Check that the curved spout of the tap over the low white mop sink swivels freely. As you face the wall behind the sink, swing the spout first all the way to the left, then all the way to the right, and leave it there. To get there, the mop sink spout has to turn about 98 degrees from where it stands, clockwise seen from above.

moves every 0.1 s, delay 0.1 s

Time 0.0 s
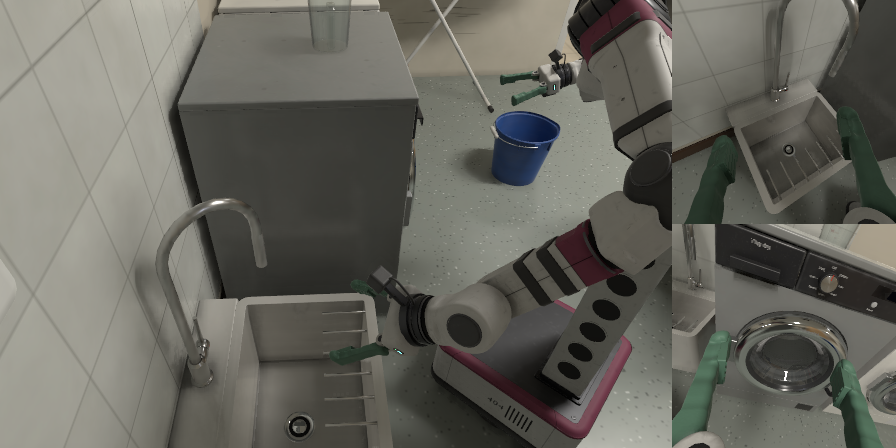C543 R613658561404528498497495600100e692623512 L497653360430559541529470591100e577574343

hold
L500501501
L498503505500500499500
L495506513500500497500
L492510522501501496500
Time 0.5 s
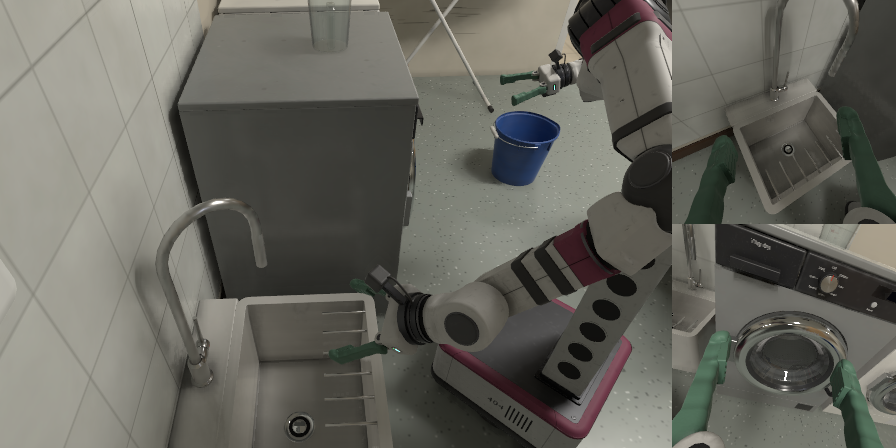C543 R613658561404528498497495600100e692623512 L497654362431559541529470591100e577575343

L489513531501501495500
L485514537500501494500
L481512544499500494500
L478508549498499495500
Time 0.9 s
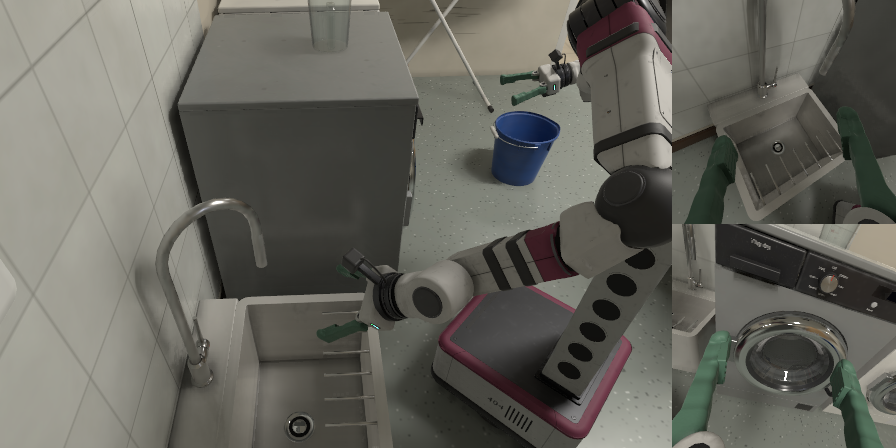C543 R613658560404528498497495600100e692623512 L491659376436564543527467590100e574583345

L475502551497498496500
L471495553497497497500
L468486552497495499500
L468477549496492501500
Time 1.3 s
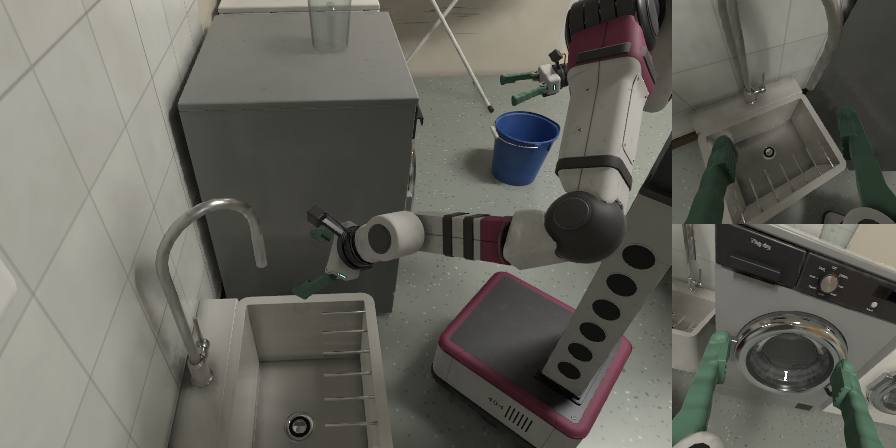C543 R613658561404528498497495600100e692623512 L479659399438569537522469593100e567598354

L469469546497489503500
L471461541498487505500
L474456535499486506500
L479454529501485506500
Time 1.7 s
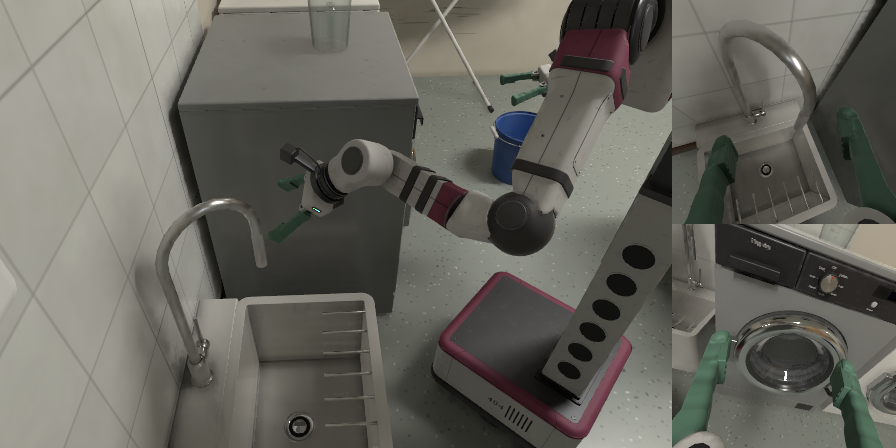C543 R613658561404528498497495600100e692623512 L465644419429566523507474596100e555609368

L484454523503484506500
L489456518504485505500
L494462513504487505500
L497469509503489504500
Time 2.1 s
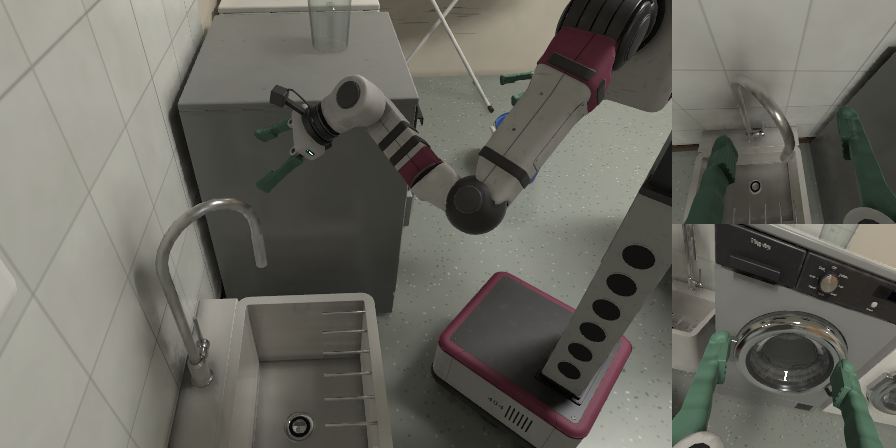C543 R613658561404528498497495600100e692623512 L459624429420559509487469594100e545614383

L499477505503491503500
L500485503502494502500
L500493501
hold
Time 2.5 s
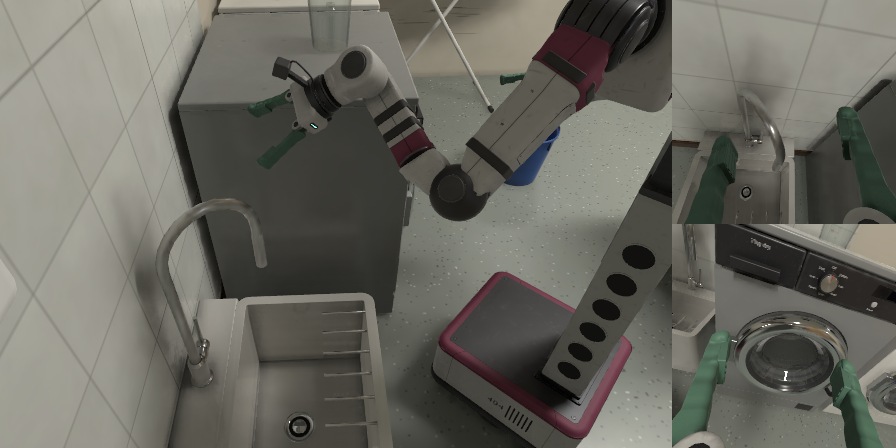C543 R613658561404528498497495600100e692623512 L458615431417556502478465591100e540615391

hold
hold
R500502500 L500503500
R500507500e500507500 L500508500e500508500
R500514500e501515500 L500514500e499515500
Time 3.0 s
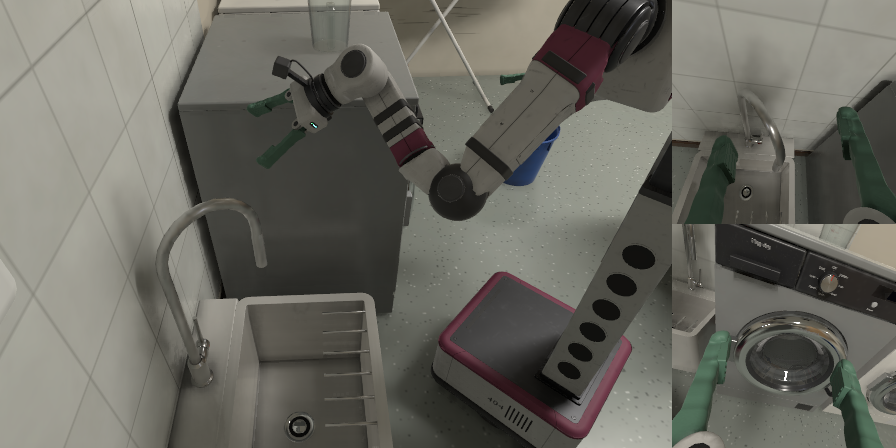C543 R613659561404528498497495600100e692623512 L458615431417556502478465591100e540615392

R500520500e500520500 L500520500e500520500
R500525500e497522500 L500524500e502523501
R500525500e497522500 L500525500e502523501
R500522500e499521500 L500522500e501522501
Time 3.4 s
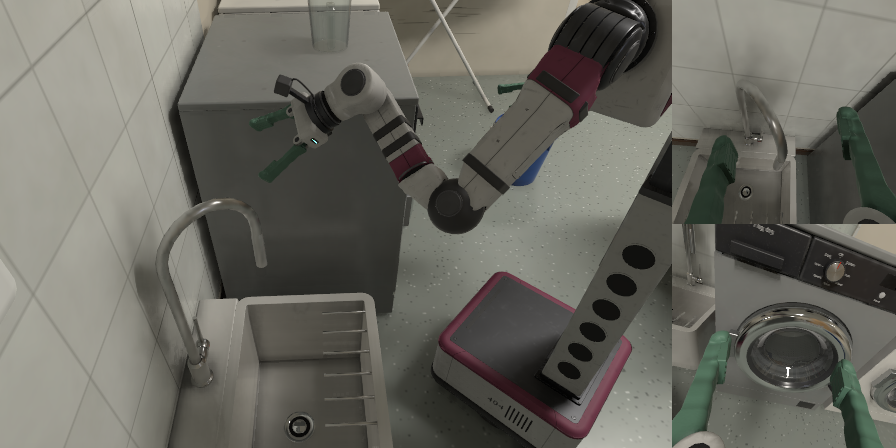C543 R613667561404528498497495600100e692631512 L458624431417556502478465591100e541624392

R500520500e500520500 L500520500e500521500
R500520500e500520500 L500520500e500520500
R500519500e501519500 L500519500e500519500
R500518500e501519500 L500518500e499519500
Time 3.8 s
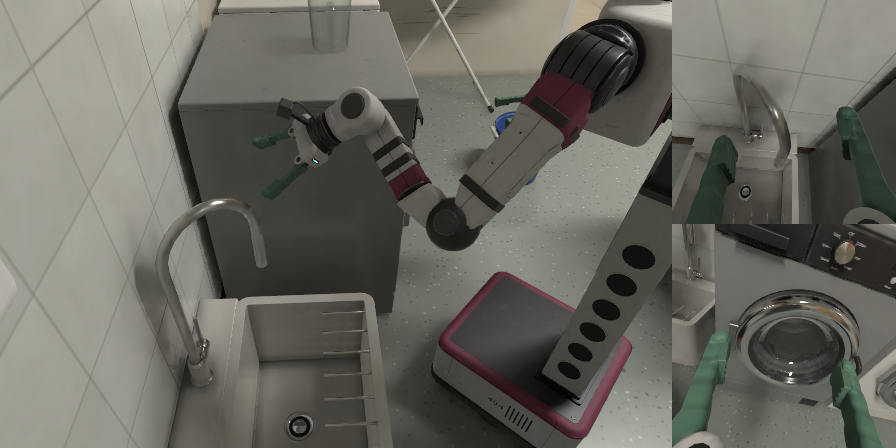C543 R613676561404528498497495600100e691640512 L458633431417556502478465591100e541633392

R500520500e500520500 L500519500e500520500
R500520500e500520500 L500520500e500520500
R500520500e500520500 L500520500e500520500
R501516500e502518500 L500516500e498518499
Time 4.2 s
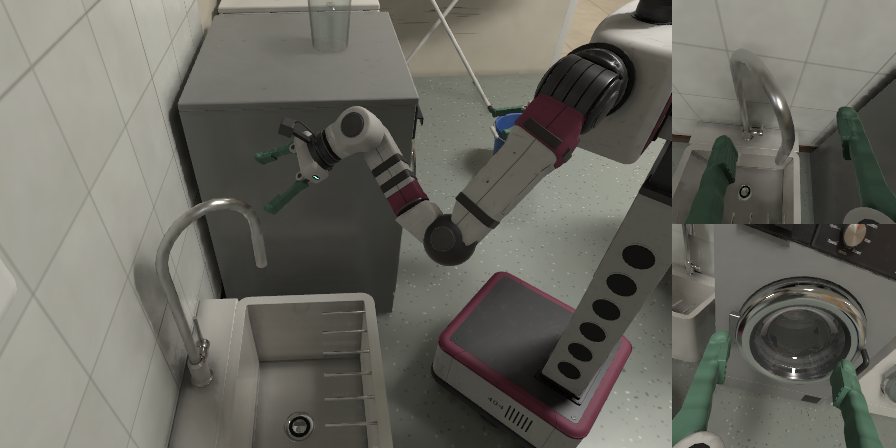C543 R613685561404528498497495600100e691649512 L458642431417556502478465591100e541642392

R500510500e504515500 L500510500e496514499
R500504500
hold
hold
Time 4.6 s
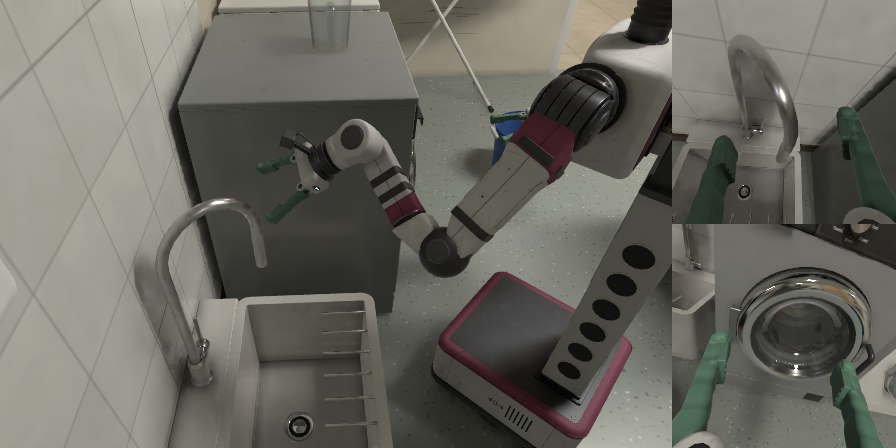C543 R613691561404528498497495600100e692655512 L458647431417556502478465591100e540648392

hold
hold
L492506501500500500487
L483511502501500500467
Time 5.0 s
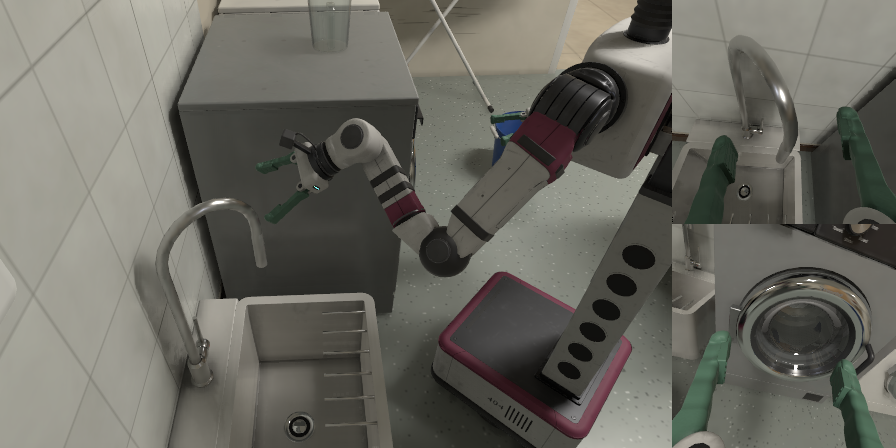C543 R613691561404528498497495600100e692655512 L458648431417556502478465591100e540647392

L477515502
L475516502500500500460
L478514501500500500460
L482512501500500501460
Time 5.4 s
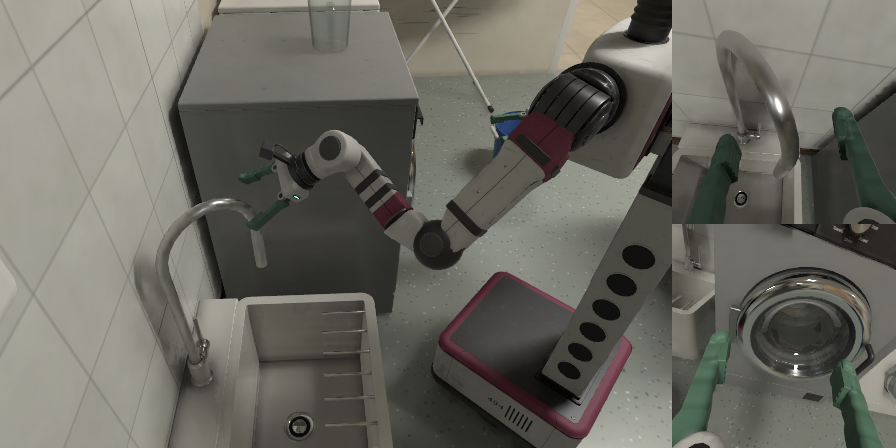C543 R613691561404528498497495600100e692655512 L448654432418557502477465591089e538647396

L486510501500500501463
L490506500
L495503500
hold
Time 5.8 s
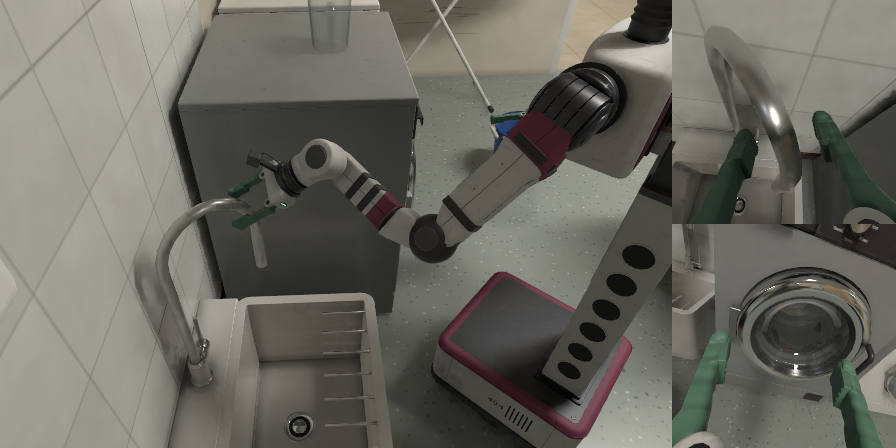C543 R613691561404528498497495600100e692655512 L442658432417556502478464591053e536647400

hold
L500500500500500500474
hold
hold
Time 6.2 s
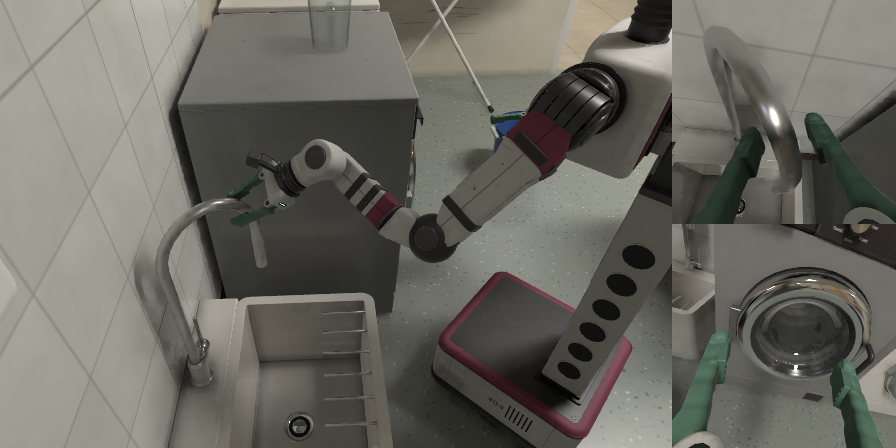C543 R613691561404528498497495600100e692655512 L442658432417556502478464591040e536647400

hold
hold
hold
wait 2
L506500493498501500500
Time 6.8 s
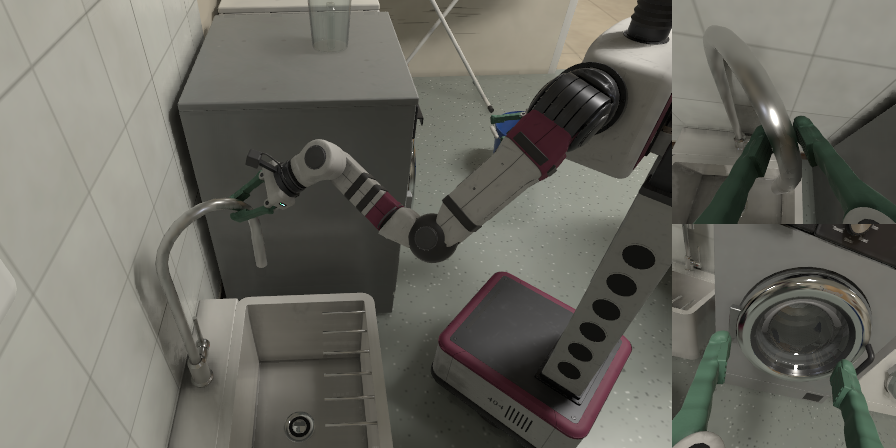C543 R613691561404528498497495600100e692655512 L442658432417556502478464591022e536647400

L512500484494503500500
L516500474490504499500
L518500466488506499500
L516501460486507499500
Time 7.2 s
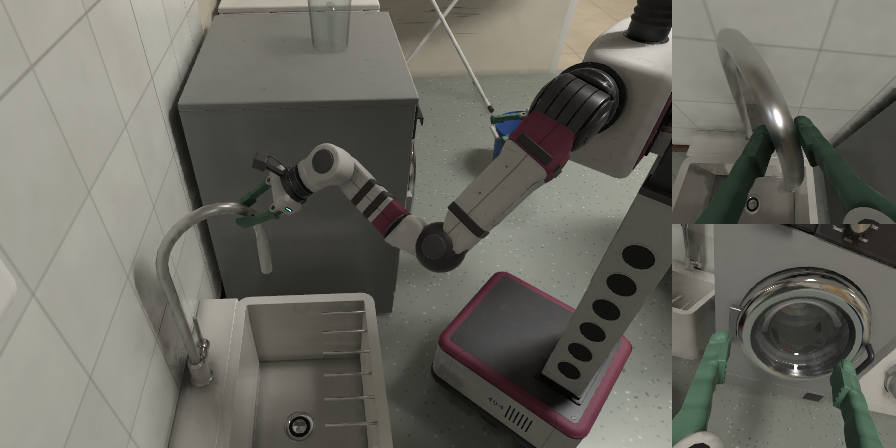C543 R613691561404528498497495600100e692655512 L445658428417556501481470593022e539647392

L513501457484508499500
L509500455484509499500
L505500454484508499500
L500500454483508499500
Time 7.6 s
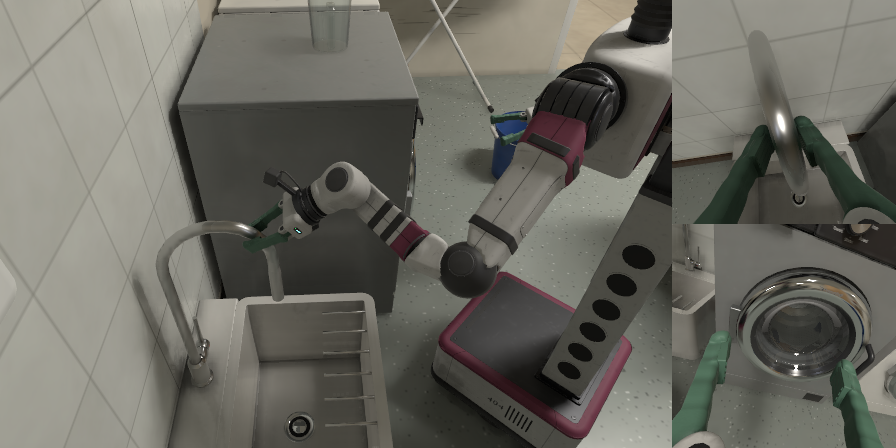C543 R613691561404528498497495600100e692655512 L453658407418557498493495600022e545636370

L495501455483508499500
L490500456484508499500
L485500456485508499500
L481500458485507500500
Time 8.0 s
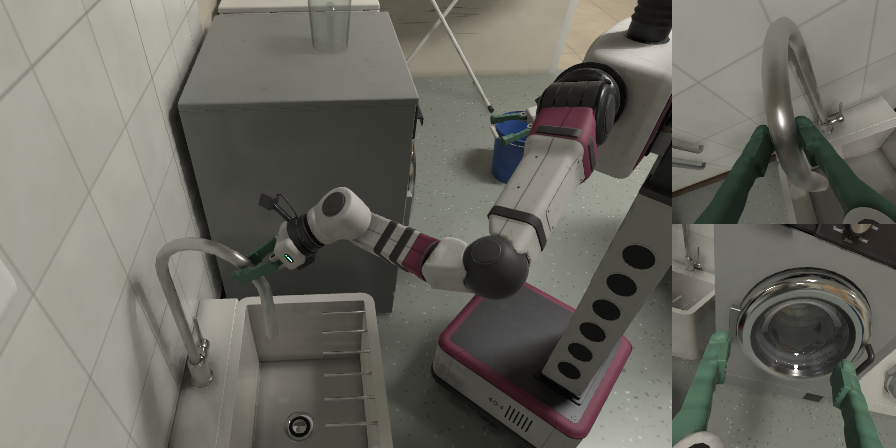C543 R613691561404528498497495600100e692655512 L451658387418557493506520598022e547619358

L477500461486506500500
L474500466487506500500
L473499470488505501500
L475499476490503501500
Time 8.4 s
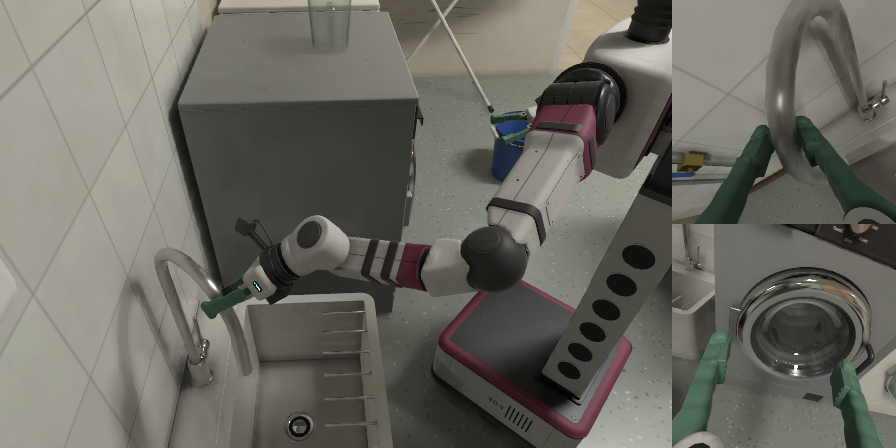C543 R613691561404528498497495600100e692655512 L441658370418556490517540590022e544617359

L478500482493502500500
L483500488495502500500
L488500492496501500500
L493499494
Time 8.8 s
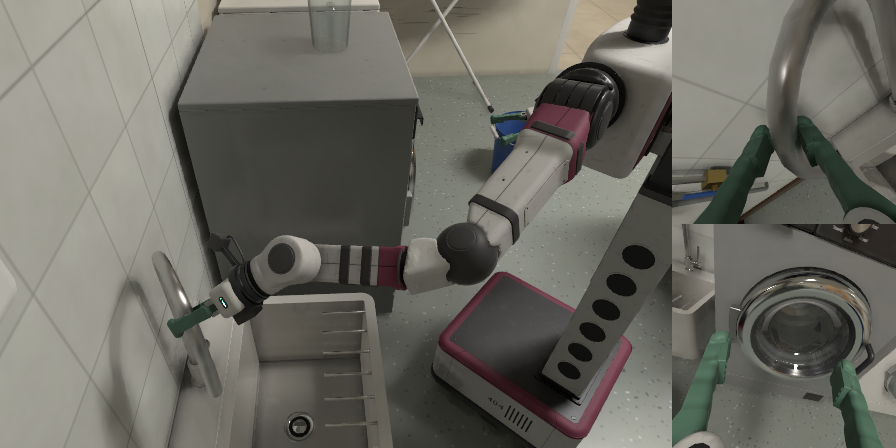C543 R613691561404528498497495600100e692655512 L431658362417554489521550584023e538622366

L495499494
L498499494
L500499494
L500499494
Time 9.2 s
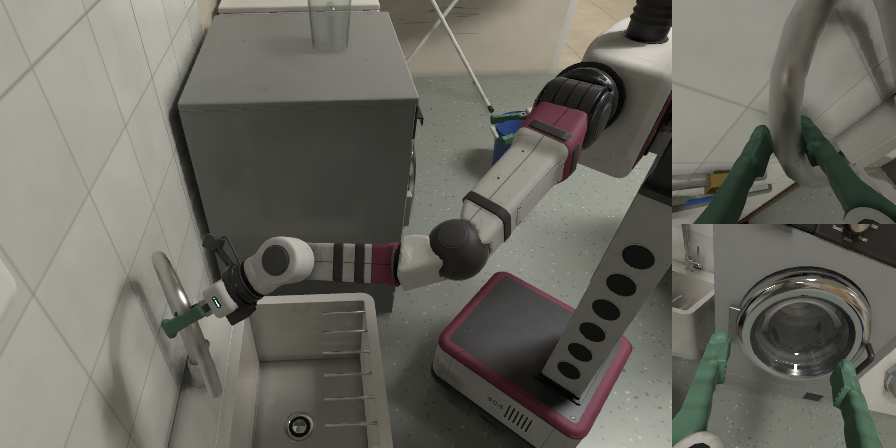C543 R613691561404528498497495600100e692655512 L429658362417554488521551583023e537623368

hold
L501499494
L508499498501499500500
L516499504504498500500
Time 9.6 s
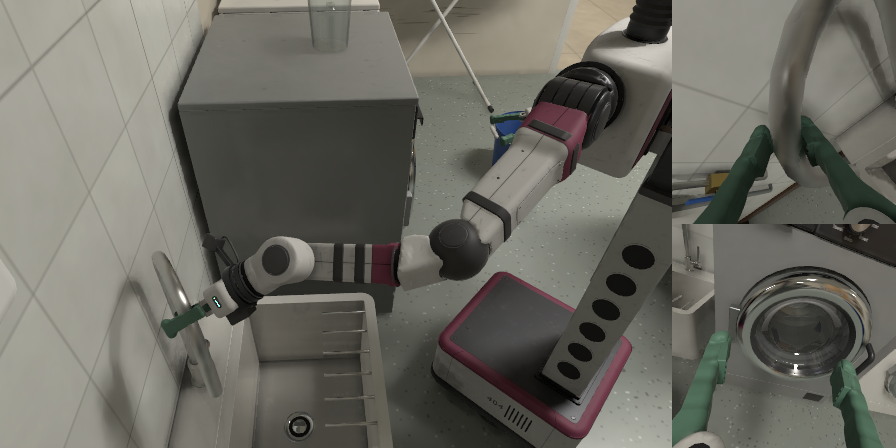C543 R612691561404528498497495600100e692655512 L429658362417554487521551583023e537623368

L527499514507497500500
L533498523510496500500
L532499534513495500500
L528500540514494499500
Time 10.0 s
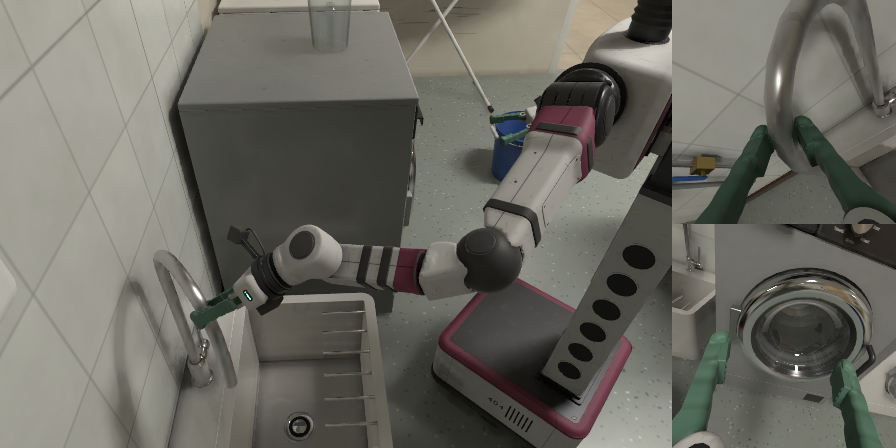C543 R612691560404528498496495600100e692655512 L439658367417554488516543589022e544618359

L523501546515495500500
L519501548516494500500
L514501548517493500500
L511500548517492500500
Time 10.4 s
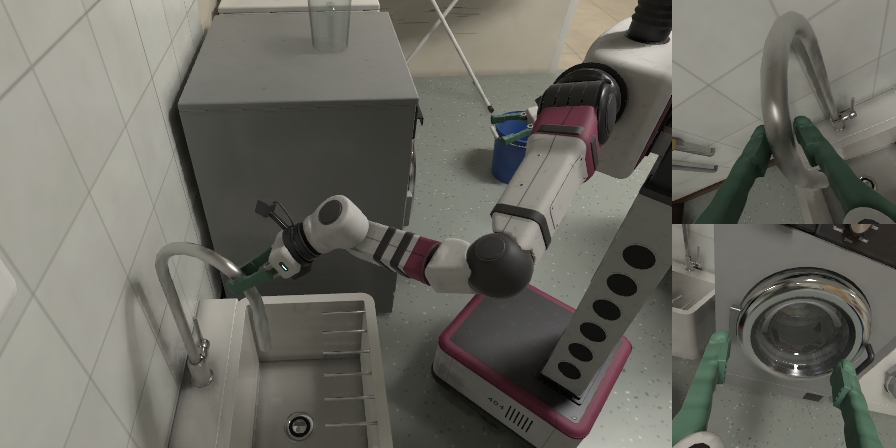C543 R613691561404528498497495600100e692655512 L451658387418556493506520598022e547619357

L506500548517491500500
L501500548517491500500
L495500547517492501500
L491500546517492501500
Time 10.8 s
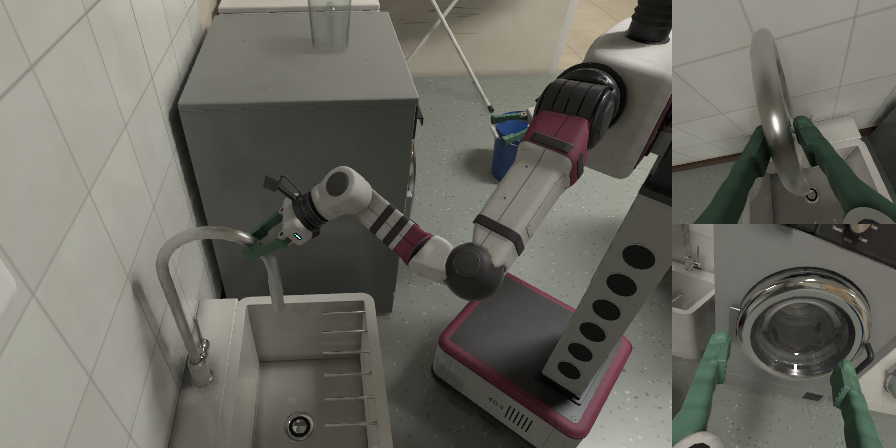C543 R613691561404528499497495600100e692655512 L453658405418557496494498600022e545635369

L486500543517492501500
L482500542516492501500
L477500540515493501500
L473499538514494501500
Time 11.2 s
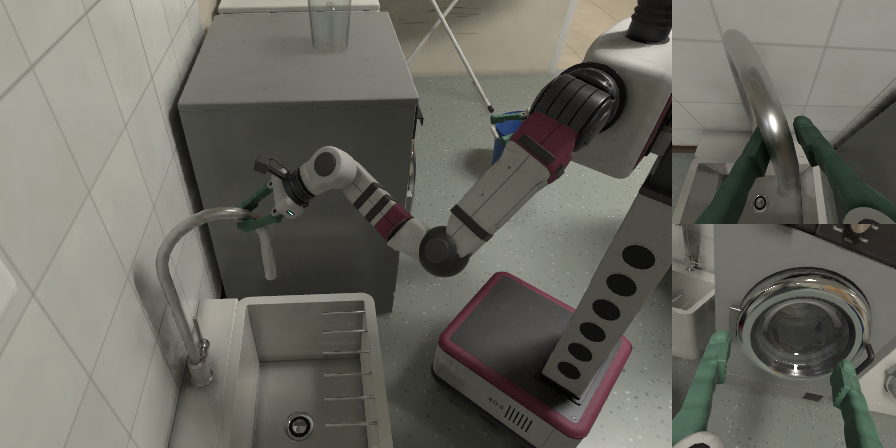C543 R613691561404528498497495600100e692655512 L445658427418557500480471594022e539646391

L471499533513494501500
L470499528512495501500
L473499521510496501500
L476499515508497502500
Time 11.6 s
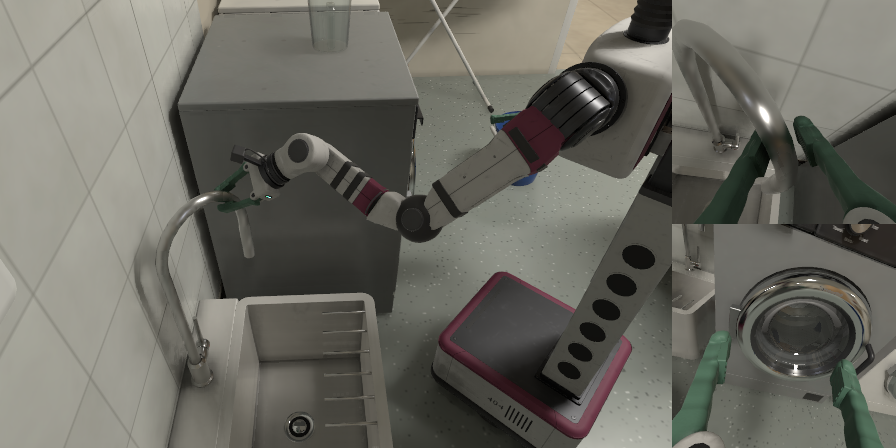C543 R613691561404528498497495600100e692655512 L434658439417556504474455585022e531645410

L481499510505498502500
L487499506503499501500
L493498503
hold
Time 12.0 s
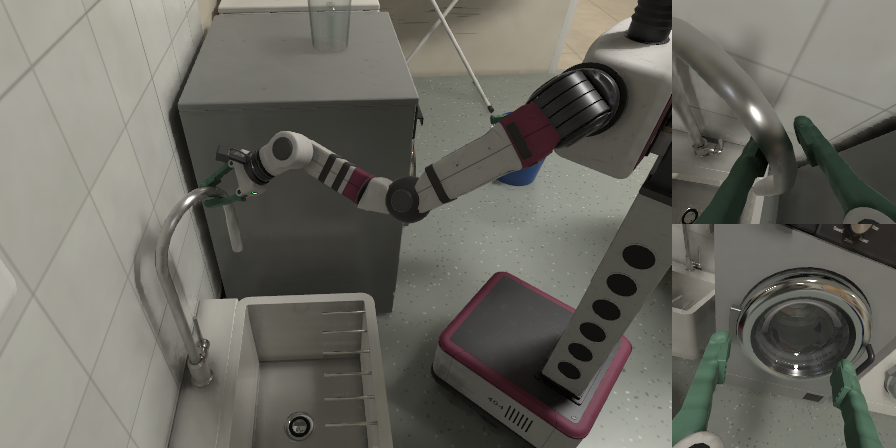C543 R613691560404528498497495600100e692655512 L425659444416554505471448580022e527640418

L498498503501500501500
hold
hold
L499498504500501500526
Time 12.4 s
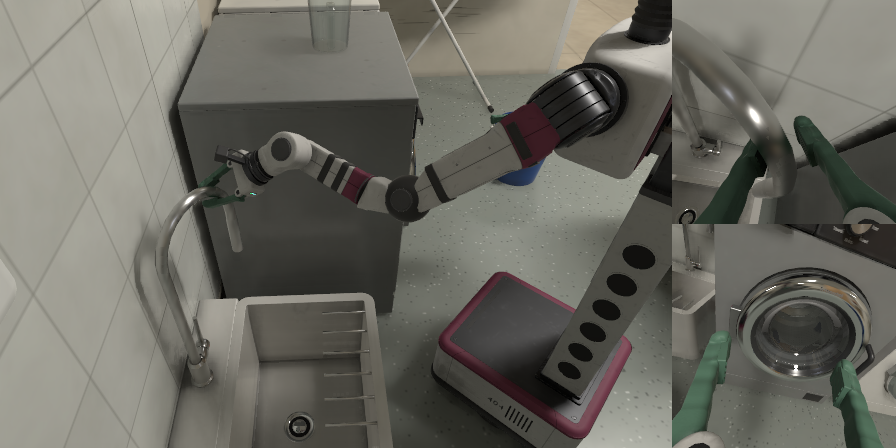C543 R613691560404528498497495600100e692655512 L425659444416554505471447580022e527640419

hold
hold
L499498503501500501500
hold
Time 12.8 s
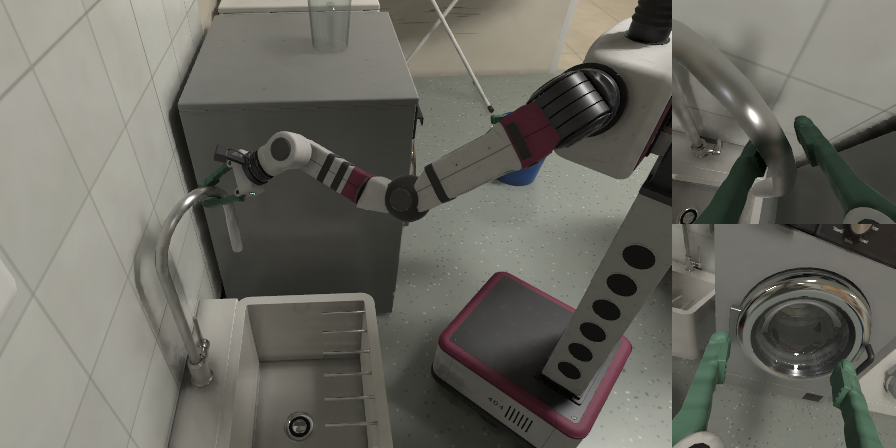C543 R613691560404528498497495600100e692655512 L425658444416554506471447580026e526640419

L499499502
L499500500
L500501497
L502499495500499500540
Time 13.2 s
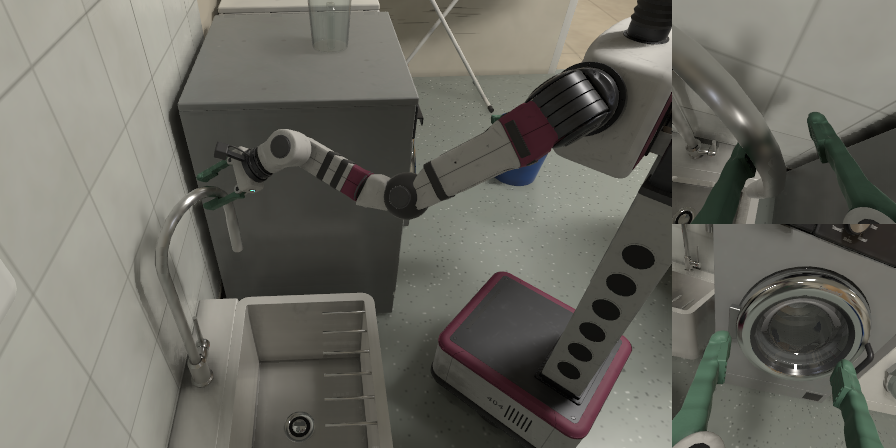C543 R613691561404528499497495600100e692655512 L424658446416554506472447580048e526640420

L508495495500500500540
L516491496500500500540
L525486496500500500540
L532481496500500500540
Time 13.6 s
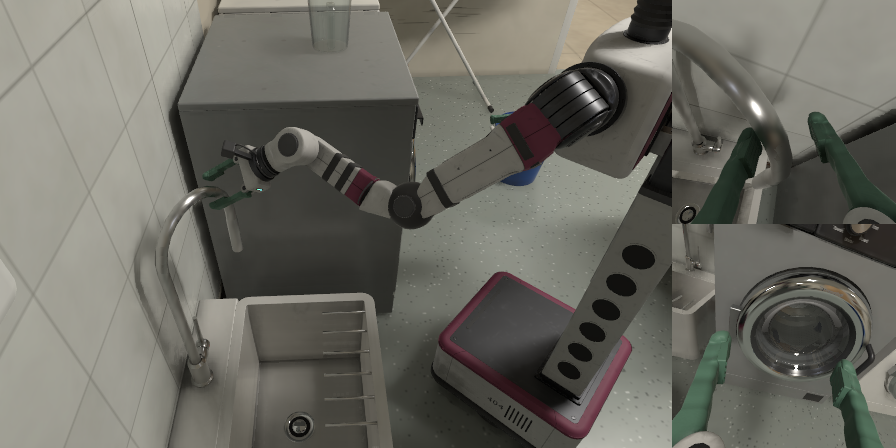C543 R612691561404528498497495600100e692655512 L430655444416554506471447580052e528642416

L535480496499500500540
L534481496499500500536
L528484497
L520489499
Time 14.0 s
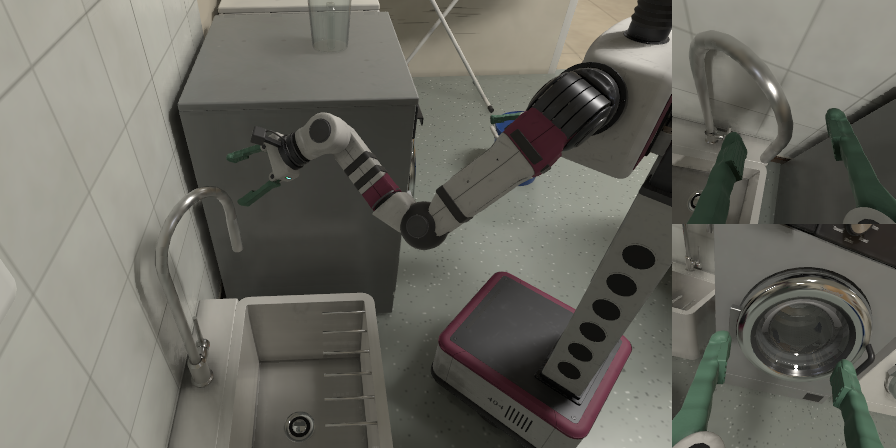C543 R613691561404528498497495600100e692655512 L443648442416553506472447580081e533646407

L510495499
hold
hold
hold
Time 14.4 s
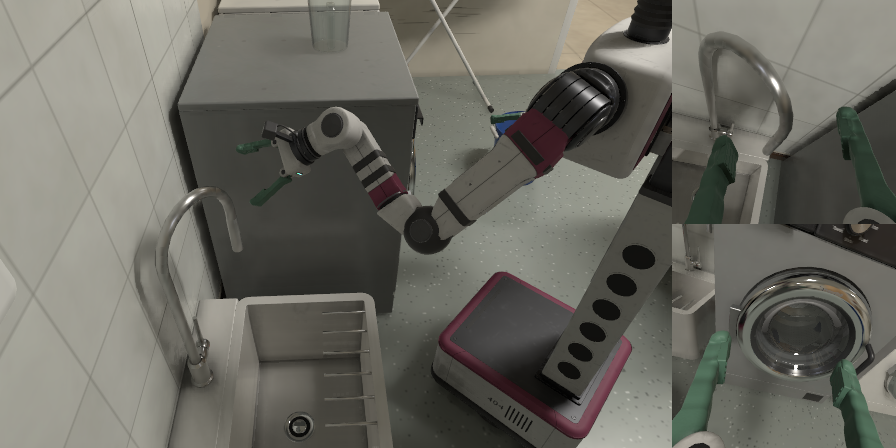C543 R613691561404528498497495600100e692655512 L448645442416554506472447580100e534647405

L500499500
hold
hold
hold
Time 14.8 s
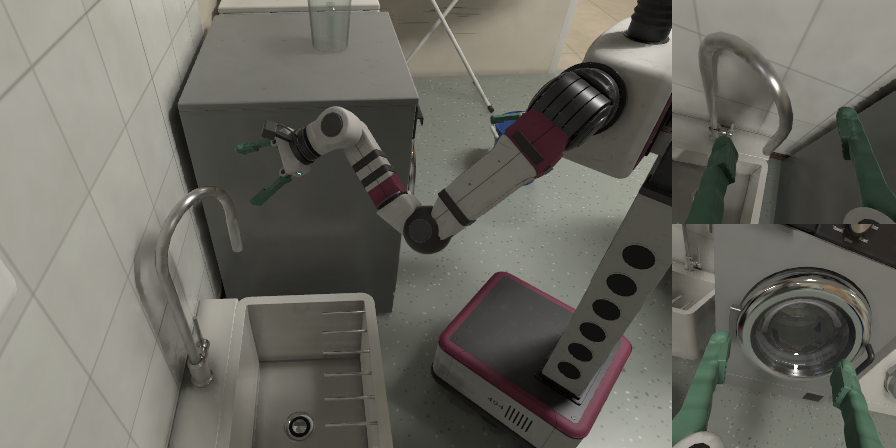C543 R613691561404528498497495600100e692655512 L448645442416554506472447580100e534647405

hold
hold
hold
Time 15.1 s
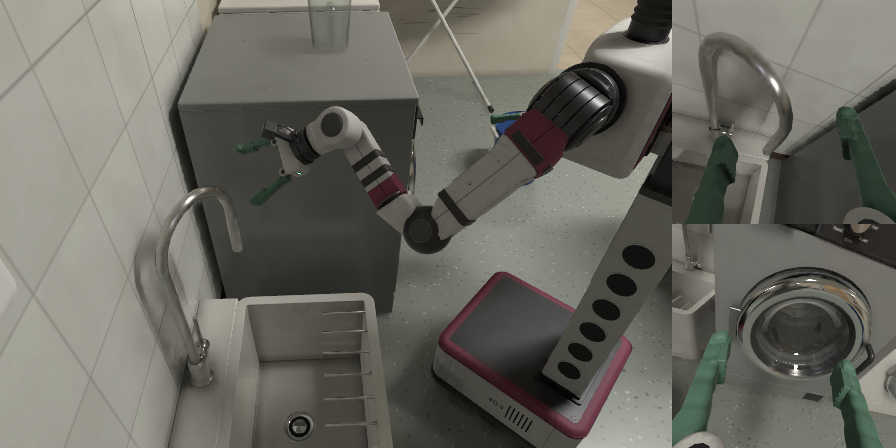C543 R613691561404528498497495600100e692655512 L448645442416554506472447580100e534647405

L500500500
done
